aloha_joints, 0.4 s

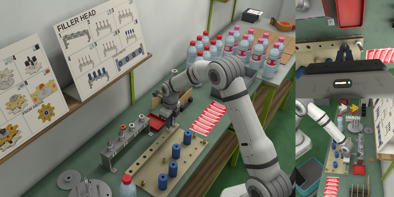R joints 73 36 100 0 44 -21, 217 -527 81, 0 0 -100, -79 -61 0, 7. Torso joints 523. Base. Camera 589 449 1084, -21 -75 -63, -96 27 -1
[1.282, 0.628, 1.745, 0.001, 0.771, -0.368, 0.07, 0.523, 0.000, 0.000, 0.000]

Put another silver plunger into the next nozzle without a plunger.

[1.270, 0.566, 1.715, 0.001, 0.862, -0.356, 0.00, 0.523, 0.000, 0.000, 0.000]
